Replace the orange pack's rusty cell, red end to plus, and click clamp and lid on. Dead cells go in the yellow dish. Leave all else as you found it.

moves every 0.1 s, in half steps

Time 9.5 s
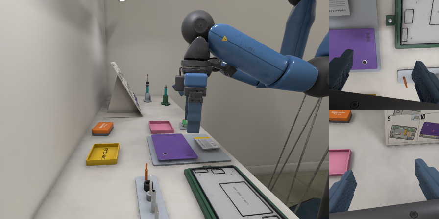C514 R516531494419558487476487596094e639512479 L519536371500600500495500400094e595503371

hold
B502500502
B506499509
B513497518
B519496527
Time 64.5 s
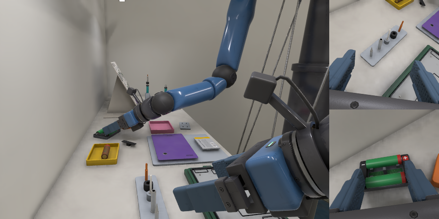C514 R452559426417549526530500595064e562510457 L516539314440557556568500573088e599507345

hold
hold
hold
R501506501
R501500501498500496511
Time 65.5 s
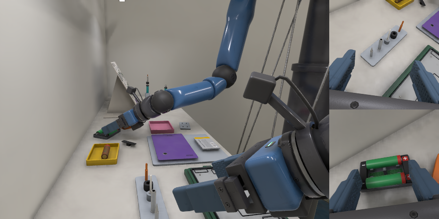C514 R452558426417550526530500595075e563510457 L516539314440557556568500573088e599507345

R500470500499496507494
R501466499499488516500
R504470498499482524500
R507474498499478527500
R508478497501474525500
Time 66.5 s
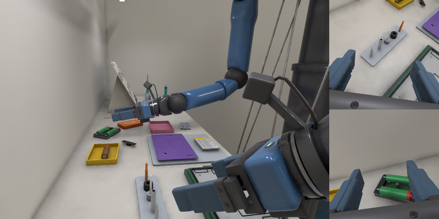C514 R456545424403518484485504599069e580512469 L515539314440557556568500573088e599507345

R522488488503466508500
R524490487504466504500
R527492484507466501500
R527492484507466498500
R527500484510466493500
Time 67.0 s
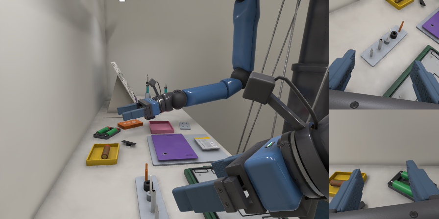C514 R463543420413518455454499589069e587512472 L515539314440557556568500573088e599507345

R527504484513468490500
R525506482514470488500
R524510481515472487500
R522512483517472485500
R522512483518472484500
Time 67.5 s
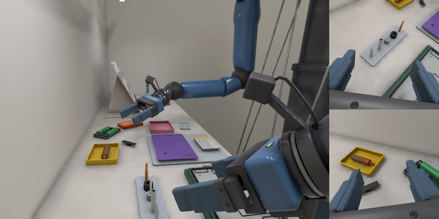C514 R470546415431536437431494572069e587512471 L515539314440557556568500573088e599507345

R519512483517474483500
R517514483518476481500
R517516485521478481500
R514516486524480481500
R512516484522480480500
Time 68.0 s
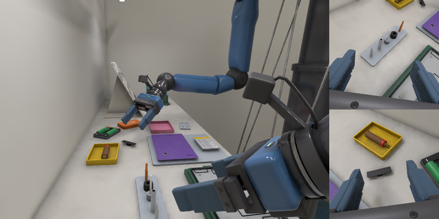C514 R474550410454559434416496555069e580512469 L515539314440557556568500573088e599507345

R508516483518482481500
R505518483515486484500
R503512489511492491500
hold
hold
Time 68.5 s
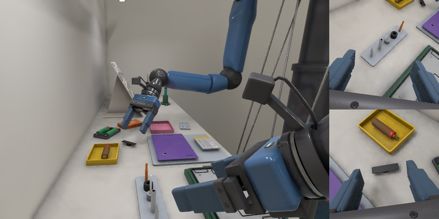C514 R475553408466570437412499547069e572512467 L515539314440557556568500573088e599507345

hold
R493510485499500499500
R485520469
R484526468
R485528475
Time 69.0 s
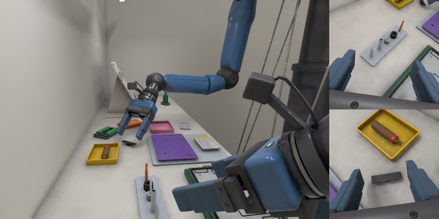C514 R472558402466569436412500547069e569512465 L515539314440557556568500573088e599507345

R491526486
R498518496
R503510500
hold
hold
R500500500500500500473
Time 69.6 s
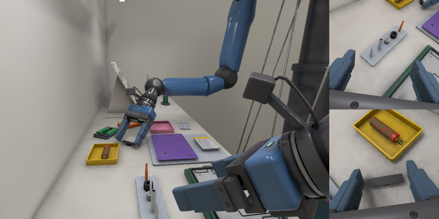C514 R472561401466569436412500547069e567511464 L515539314440557556568500573088e599507345

hold
hold
hold
hold
hold
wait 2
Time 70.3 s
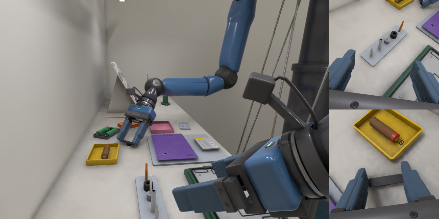C514 R472561401466569436412500547053e567511464 L515539314440557556568500573088e599507345

R499480504
R496460510501498499500
R489446526501494499500
R478438543501490499500
R463444562501488499500
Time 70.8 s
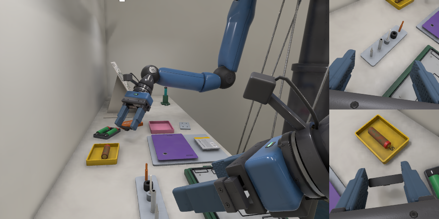C514 R468549408470570435409500542053e565511465 L516539314440557556568500573088e599507345

R452458573501488499500
R442478578501488499500
R439496575500490500500
R442514561499490501500
R449528542499490501500
